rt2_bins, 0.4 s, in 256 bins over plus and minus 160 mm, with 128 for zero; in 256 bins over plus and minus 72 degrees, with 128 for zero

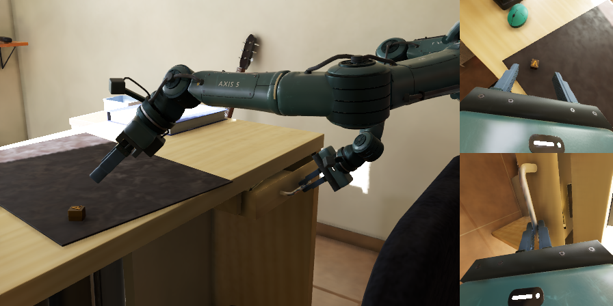R 491 8 25, 76 10 -64, 64 -1 76, 10. L 601 609 223, 59 40 -70, 57 -82 1, 70. Camera -61 1156 510, 55 -78 -30, -82 -58 0

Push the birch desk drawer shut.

0 151 128 129 128 128 128 239 128 128 128 128 128 128 94
